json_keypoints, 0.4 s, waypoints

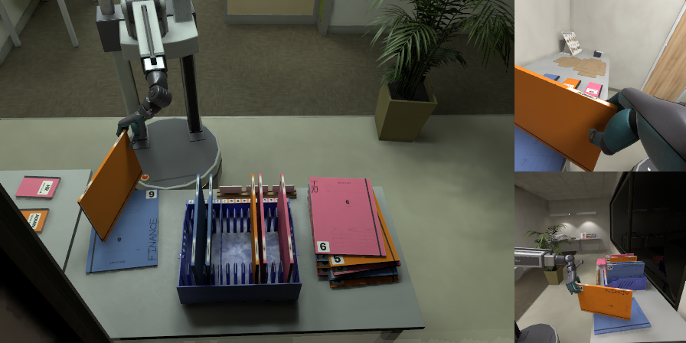R 618 -139 207, 42 -22 -88, -38 -92 5, 14, tips 19 35 122, 24 65 122, 3 63 122, -13 61 118, -28 79 107. Base. Camera 1810 52 1359, -63 18 -76, 24 97 3
{"arm": {"points": [567.4, -111.8, 312.7, 624.2, -123.0, 206.3, 611.2, -154.5, 208.1], "thumb": [18.9, 34.8, 121.8], "index": [23.8, 65.1, 122.4], "middle": [3.3, 62.7, 121.5], "ring": [-12.9, 60.8, 118.1], "little": [-28.1, 78.6, 107.1]}, "base": [0.0, 0.0, 0.000]}

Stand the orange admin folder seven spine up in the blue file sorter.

{"arm": {"points": [649.3, -134.2, 336.2, 697.5, -146.8, 225.6, 685.7, -179.6, 229.8], "thumb": [18.1, 33.4, 121.8], "middle": [3.3, 62.8, 121.5], "ring": [-12.9, 63.0, 118.0], "little": [-27.1, 72.4, 108.1]}, "base": [-0.1, 0.0, 0.000]}
